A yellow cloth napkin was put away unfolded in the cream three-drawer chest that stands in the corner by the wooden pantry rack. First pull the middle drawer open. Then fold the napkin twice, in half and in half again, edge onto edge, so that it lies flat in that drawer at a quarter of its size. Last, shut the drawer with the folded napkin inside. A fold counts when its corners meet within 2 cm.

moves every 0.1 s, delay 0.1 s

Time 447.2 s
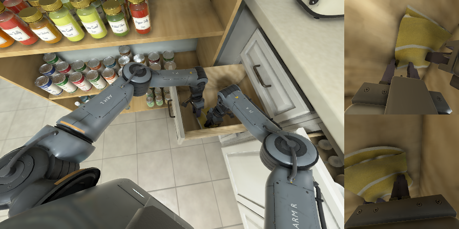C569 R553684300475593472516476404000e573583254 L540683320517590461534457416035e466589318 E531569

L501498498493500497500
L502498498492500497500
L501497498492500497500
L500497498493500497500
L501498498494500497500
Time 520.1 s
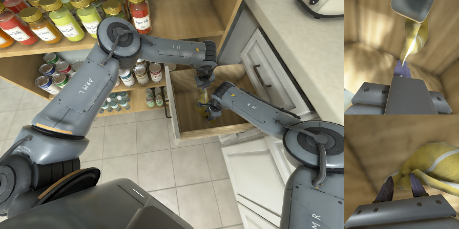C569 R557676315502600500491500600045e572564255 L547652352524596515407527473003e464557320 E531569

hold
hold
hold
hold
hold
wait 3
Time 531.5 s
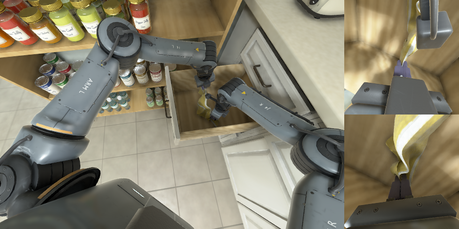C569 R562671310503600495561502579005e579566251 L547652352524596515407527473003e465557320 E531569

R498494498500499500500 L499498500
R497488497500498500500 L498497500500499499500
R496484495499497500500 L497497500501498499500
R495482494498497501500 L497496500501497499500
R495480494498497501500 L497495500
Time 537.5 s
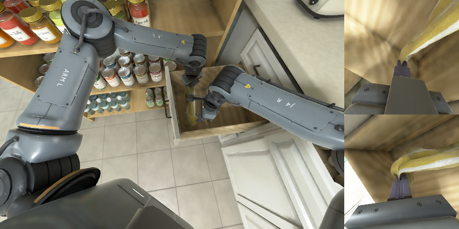C569 R533644297486598485504515599003e578547248 L525644352510597524414520453003e451549323 E531569

R495501493500483503500 L494501507502498502500
R496502492499486503500 L496500507
R497502492498489502500 L498500507
hold
hold
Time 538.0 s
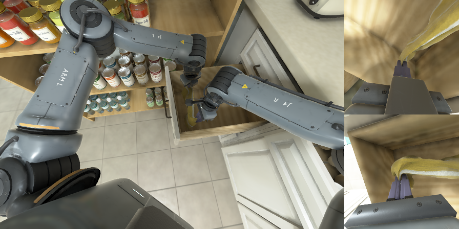C569 R532644297486598484482513598005e577546249 L523645351508597523414518453003e451549323 E531569

hold
hold
hold
R498501493
hold
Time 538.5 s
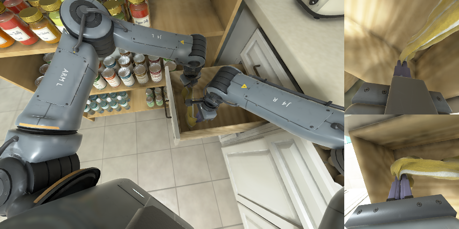C569 R532644297486598484482513598005e577546249 L523645351508597523414518453003e451549323 E531569

hold
hold
hold
hold
hold
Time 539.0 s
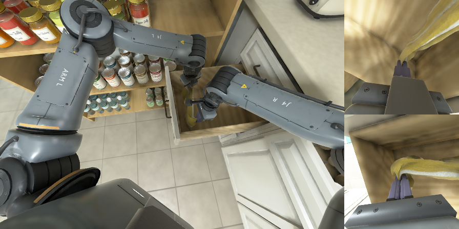C569 R531644297486598484482513598005e577546249 L523645351508597523414518453003e451549323 E531569

hold
R499501494498499500500
R500501494498502500500
R501501495498506499500 L500499507
R501501496498510498500 L500500506502498500500
R501501497497513497500 L500500506
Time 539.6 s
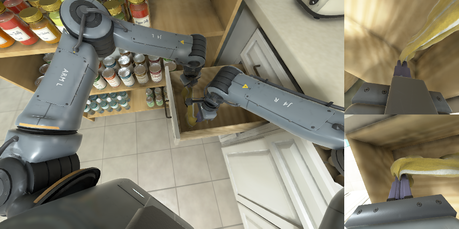C569 R532644297486598485492514599003e578546248 L523644351508597523414518453003e451549323 E531569

R502501498497515497500 L500500505501498499500
R502501499498516497500 L500500503
R503500499498516497500 L500500502501499500500
R503500499498516498500 L500500501
R502500500498517498500 L499500501500500500500
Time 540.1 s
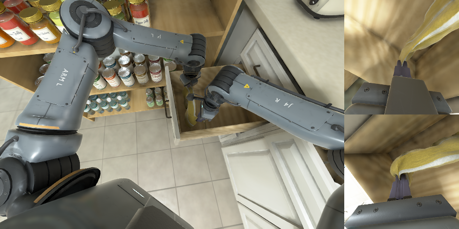C569 R533644298487598486522517596002e580549248 L523644352508597523414518452003e451549323 E531569

R502500500498517497500
R502500500498517497500
R502500500498518498500 L500500500
R502500499498518498500 L500500500
R502500499498517497500 L499500500499500500500
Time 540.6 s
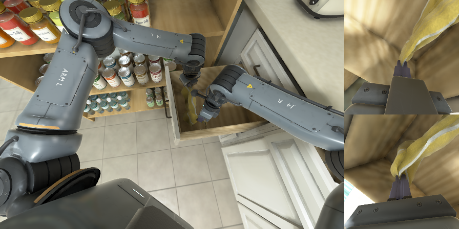C569 R535645298486598487556519581002e582552247 L523644352508597523414518452003e450550324 E531569

R501500500498517497500
R502500501498517498500e500496499 L499500500
R502500500498517498500e498492499 L499500500
R502500500498516498500
R502500500498514498500 L499500500
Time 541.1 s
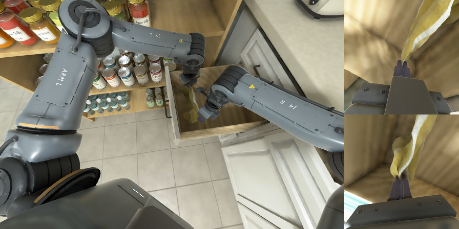C569 R535644298487598487579518558002e582550247 L522644352508597522414518452003e449549324 E531569

R501500500499511498500
R501500500499507499500
hold
R500500500500501500500
hold
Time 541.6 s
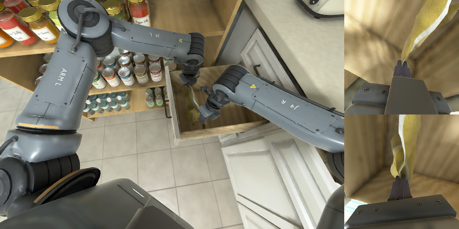C569 R536644298487598487586518548002e582551247 L522644352508597522414518452003e449549324 E531569

hold
hold
hold
hold
hold
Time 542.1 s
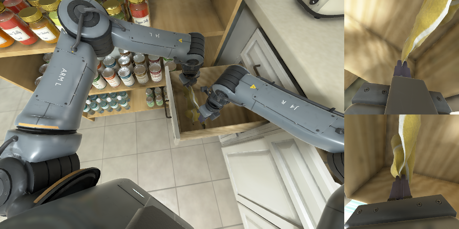C569 R536644297487598487586518548002e582551247 L522644352508597522414518452003e449549324 E531569

hold
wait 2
R498502500499503500500 L499502501500499500500
R496504499499506500500 L499505501501499500500
R492508498498509500500 L498509501503498500500
R491512497497512500500 L499512500504497500500e503503500
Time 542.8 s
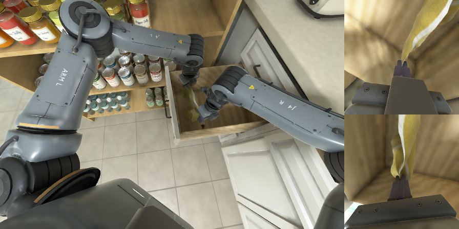C569 R534646297486598486589519541002e582553248 L521647352507597525415519450003e449551324 E531569

R494515497496512499500 L502513501504497500500e507504499
R499514498497510499500 L506513502503497499500e509506499
R506513500499507498500 L510514503503498498500
R513513502500503497500 L514513503503499497500
R516513502500501497500 L517513502502498496500
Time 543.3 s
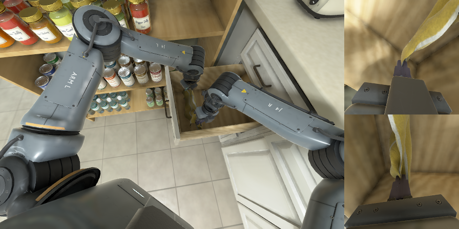C569 R535654297487598485595517525002e582559249 L526654353509595531418524448003e454555323 E531569

R517512502500501497500 L517512503502498496500
R518512503500501497500 L517512503502499497500
R517513503500501497500 L517513502502499497500
R516514502500501497500 L516513502503499496500
R515514502500501498500 L516513502503499496500
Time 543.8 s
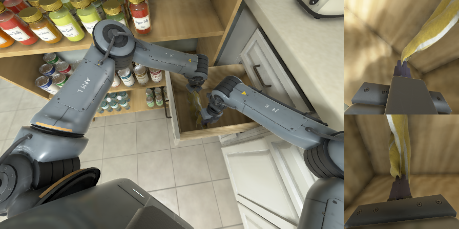C569 R545661298492598485596512524002e582562249 L535661355514593535421532447003e461561322 E531569

R515514502500501498500 L515514502502498496500
R516514502500501497500 L516514503502498496500
R516513502500501497500 L516514503502499497500
R516514502500501497500 L515514502502499497500
R516514502500500497500 L515514502502499496500
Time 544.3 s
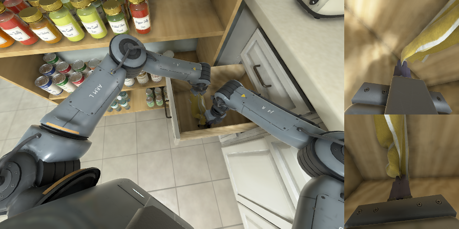C569 R554670299496599484597507522002e582566250 L545670356520590539425539446003e467569320 E531569

R515514502500500497500 L516514502502499496500
R515514502500501497500 L515514503502499497500
R515515502 L515514502502499497500
R514514502501500498500 L514514502501500497500
R512512502501500497500 L512513502501500497500
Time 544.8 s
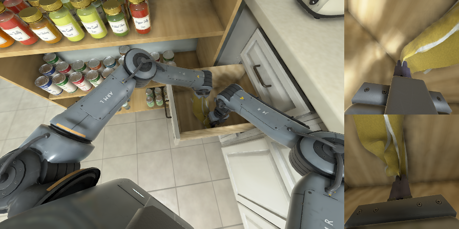C569 R562677300500599485598503522002e581570250 L552677357524588541428544447003e473577316 E531569

R509510501 L509509502
R506506501 L506506501501500498500
hold
R501501500 L500501501
hold
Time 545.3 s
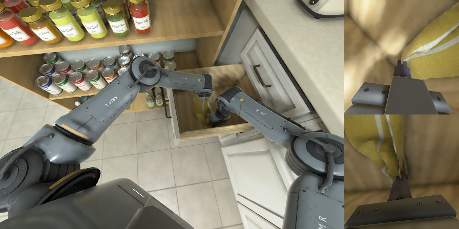C569 R565680301502599485598501522002e580572250 L555680357527587542429547447003e474580315 E531569

hold
hold
R502499500499500499500 L501500501
R505499500499499498500 L502500501
R510498501499498497500 L504499501
R514497502499497496500 L506499501501500498500
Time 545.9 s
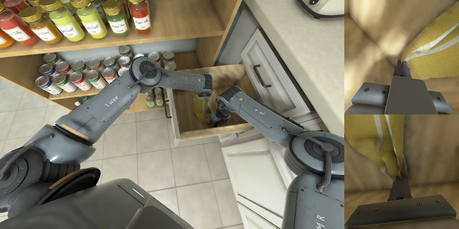C569 R567680301505599484597499523002e579572251 L556680358527587542429547447003e475580314 E531569

R516498502499497495500 L507500501
R517500502499497495500 L506501501
R517502503500497495500 L506502501500500499500
R517503503500498495500 L505504501500500498500
R516505502500498494500 L505504501
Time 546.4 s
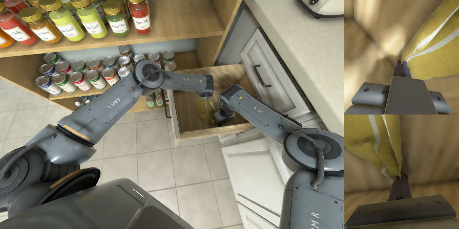C569 R577680303515598484595490529002e577572253 L560681358530586542431550448003e477582313 E531569

R514505502500498495500 L504505501501500499500
R511504500500499496500 L502505499
R507503499500499497500e500506500 L501503499
Le499505500
L500501501
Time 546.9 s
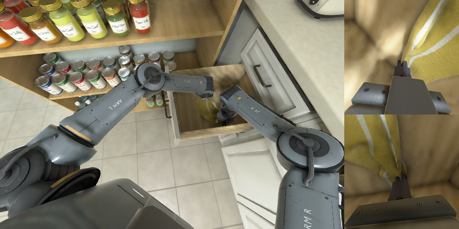C569 R581682304521597485594485531002e576574253 L561682358530585542431550448003e477584312 E531569

hold
hold
R501501499499500500520
hold
R500501499
hold
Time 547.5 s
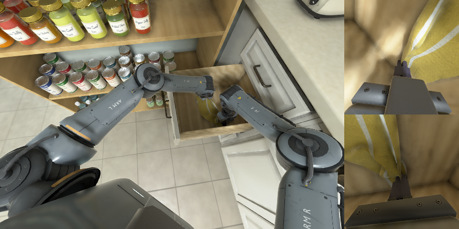C569 R581682304521597485594485531002e575574253 L561682358530585542431550448003e477585312 E531569

hold
hold
hold
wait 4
R500498499
R500496497499500500500
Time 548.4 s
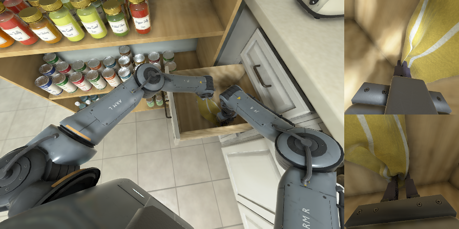C569 R581681303521597484594485531022e575574253 L561682358530585543431550448003e477585312 E531569

R500493496498500500500
R498490495498500500518
R497487498
R497486503501500501500
R497486506502500502500
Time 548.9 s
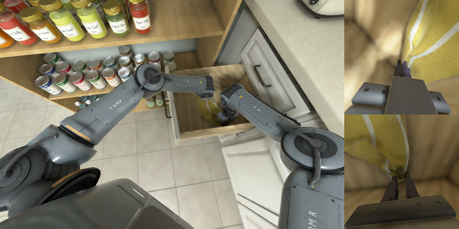C569 R580676302521596482594486532022e577570253 L561682358530585543431550448003e477585312 E531569

R497486507502500502500
R497489505
R498494503501500500500
hold
R500499500
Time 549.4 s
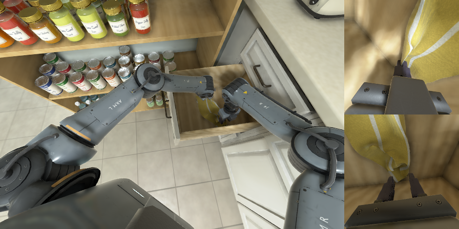C569 R579671305519597485594487531040e578567252 L561682358530585543431550448003e477585312 E531569

hold
hold
L502501500
L504501501500500499500
L507501502501500498500
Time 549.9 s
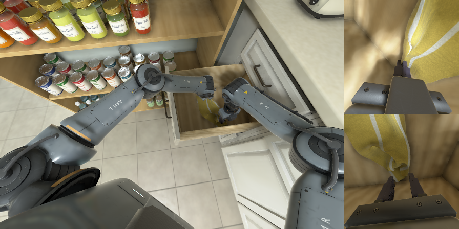C569 R579671305519597485594487531040e578567252 L562682358531585543431551448003e478585312 E531569

L507501503501500498521
L506501502501500498500
L504501501
hold
L501500500
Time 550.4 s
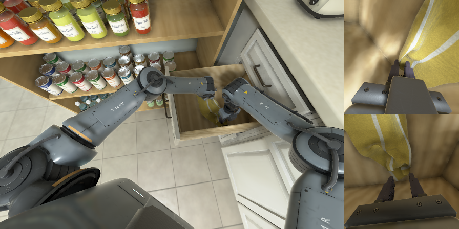C569 R579671305519597485594486531040e578567252 L564682360533584544433553449024e479587310 E531569

L500499500500500499500
L500497499
L500491499498499498500
L499486498497497498500
L498484498496496497500
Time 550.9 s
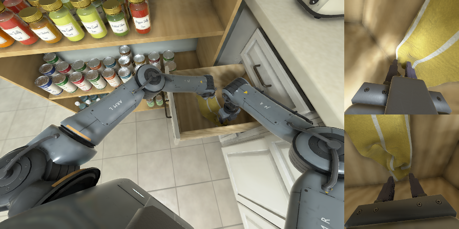C569 R579671305519597485594487531040e578567252 L564679359534584542435554446024e477584313 E531569

R499500501500498501460 L497484497495496497476
R498500500499495501500 L493487496494493497500
R497499500499491501500 L491492495492491497500
R496499501499487502500 L488495495490489497500
R496500501498485502500 L486497494489488497500
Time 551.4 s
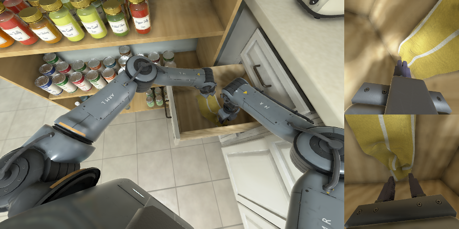C569 R578670305519597487589489544023e578565252 L560673357533587536447549430000e470581317 E531569

R495500501498485502500 L485499493488488497500
R494500501498485503500 L485499494488488497500e486499507
R494500500498484503500 L486499494489488497500e488499506
R495500500498484502500 L488500494490488498500
R495500501498484501500 L490502495492489499500
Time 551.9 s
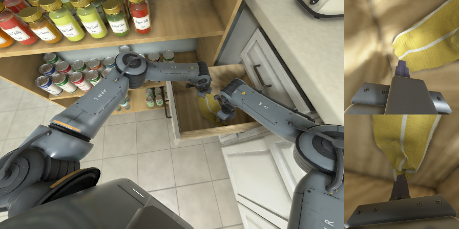C569 R575671306518598488572495569000e577563253 L552672353531592524469534411000e463581321 E531569

R494502500498483501500e498501501 L492504495493491499500
R494502500498483501500e500504500 L493504496494491499500
R494503500497483501500e499503501 L493504497494491500500
R494503500497483501500 L494503497494491500500
R494502500498483501500e500499500 L494503497494491500500
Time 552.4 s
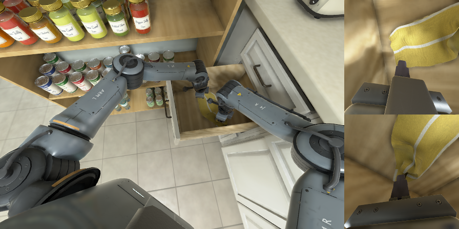C569 R572672306520597490546500589000e575564253 L548674351529594518486523404000e461584321 E531569

R494503500498483501500e503503499 L493505496494491500500
R495502500498483501500e500502500 L494504496494491500500
R494502500498483501500 L494504497494491500500
R494502500498483501500 L494504497494492500500
R494502500498484501500 L494503497495492500500
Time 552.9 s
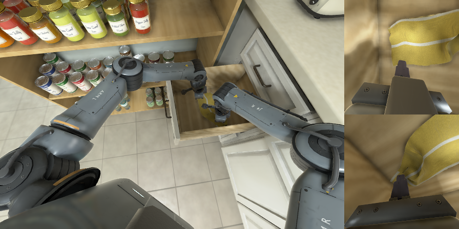C569 R568673306521598493511504599000e575563253 L544676349526596511504511401000e460586321 E531569

R495503500498485500500 L495503497495492500500
R496502500499489500500 L497502497496494499500
R498501500499493501500 L498502498498497500500
R499500500 L499501500499499500500
L500500500
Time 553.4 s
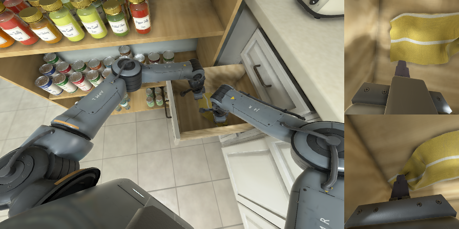C569 R567674305521598494496507600000e574562254 L543677348526596509512506401000e458587321 E531569

hold
hold
L499501499499500502522
R501500500500500501500 L498503498498500504500
R501500501501500503500 L497506496497500507500
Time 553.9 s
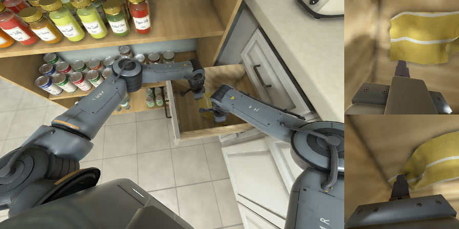C569 R566674306520598494496507600000e574562254 L542678348523597507511505401000e460587321 E531569

R501500500501500504500 L494508495496500510500
R501500499500500504500 L494509494496500511500
R500501500500500504500 L494508494496500511500
R499501501501500504500 L494506496497500508500
L496503498499500505500
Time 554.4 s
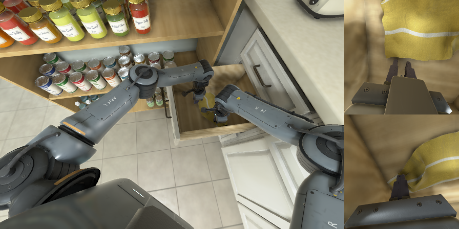C569 R567674306513599496496505600000e578562252 L539682345504600500511499401022e475588313 E531569

L497502499499500503500
hold
hold
hold
L501501500
L501502500
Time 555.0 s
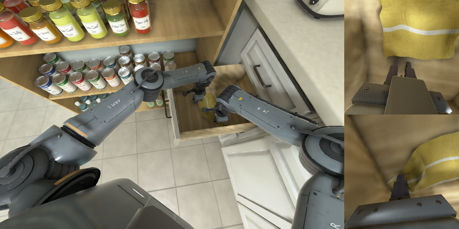C569 R567674306513599496496505600000e579562251 L539683344502600499511499401022e478588311 E531569

L501503500500500501500
L501505500
L501506500500500501500
L500506500500500501500
L500504500
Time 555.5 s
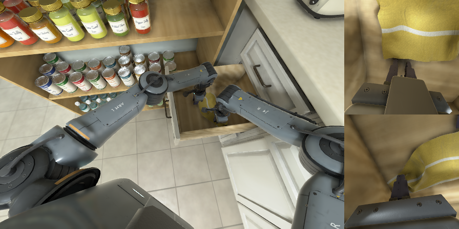C569 R567674306513599496496505600000e578562251 L539685344501600499511499401022e482590308 E531569

L501502500
L500501501
hold
hold
L500498500
L501496500
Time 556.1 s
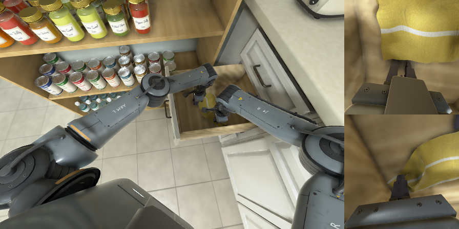C569 R567674306513599496496505600000e579562251 L539686344500600499511499401022e482590307 E531569

L504496501
L506497501
L507499500500500501500e519500483
L508499501e522502477
L509498501e517503480
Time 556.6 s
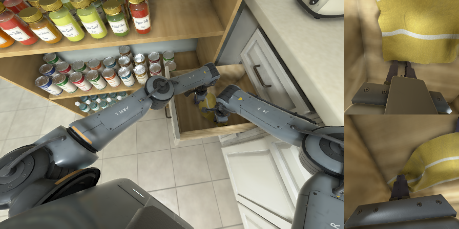C569 R567674306513599496496505600000e579562251 L542684345500600499511499401022e490590300 E531569

L506498501500500499500e509504488
L502499501
hold
hold
hold
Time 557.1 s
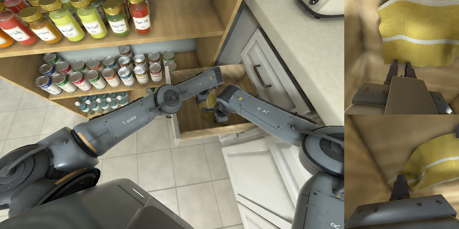C569 R567674306513599496496505600000e579562251 L544684345500600499511499401022e492591297 E531569

hold
hold
L497501498e494497508
L495501496e486495517
L492500495500500501500e479495523
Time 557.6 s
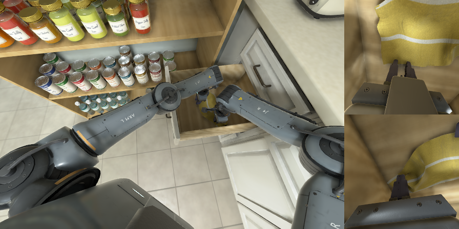C569 R567674306513599496496505600000e579562251 L542685344500600499511499401022e489590300 E531569

L492499494e476495523
L495499494e481497516
L498501495e490500507
L501503497e499502499
L503503499e505502494
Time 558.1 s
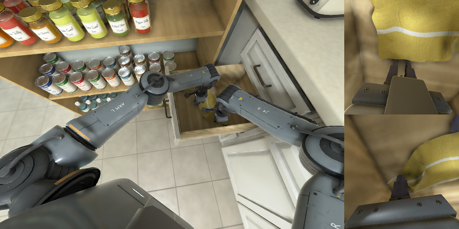C569 R567674306513599496496505600000e579562251 L541684342500600499511499401022e482589307 E531569

L505502500e510502490
L506501501e513502486
L507501500e516503484
L507500500e516503483
L506500501e514502484
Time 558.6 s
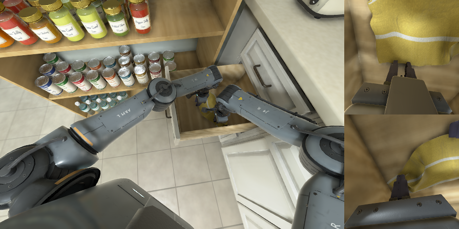C569 R567674306513599496496505600000e579562251 L544685342500600499511499401022e490590300 E531569

L505499501e511502486
Le506502493
hold
hold
hold
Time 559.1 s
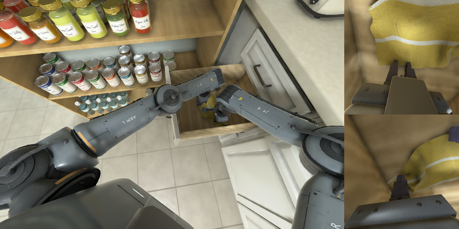C569 R567674306513599496496505600000e579562251 L545685342500600499511499401022e493591297 E531569

L499499500500500499478
L499496502500500497500
L500493510502500495500
L501492515504500493500
L503496517505500491500
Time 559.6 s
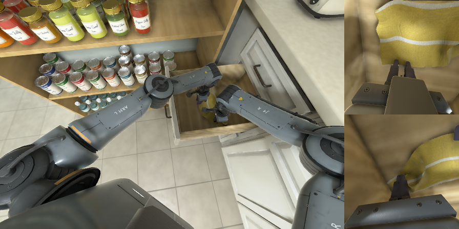C569 R567674306513599496496505600000e579562251 L545682346508600503511502401000e482588308 E531569

L504498519506500490500
L503502514504499492500
L502505509502500495500
L502508504501500498500
L503508501501500499500
